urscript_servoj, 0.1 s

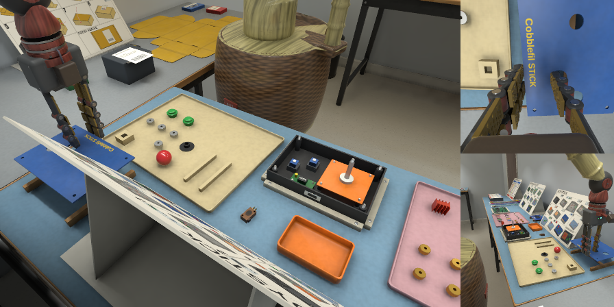R joints -2 23 30 81 0 45 -100, 655 24 83, 1 0 -100, 98 21 1, 37. Torso joints 247. Camera 764 599 457, -51 -55 -66, -72 69 -1
servoj([-0.0366, 0.4046, 0.5219, 1.4210, 0.0016, 0.7809, -1.7453])
rq_move(184)
set_torso([0.247])

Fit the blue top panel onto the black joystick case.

servoj([-0.0263, 0.2741, 0.5231, 1.5220, 0.0040, 0.8142, -1.7570])
rq_move(202)
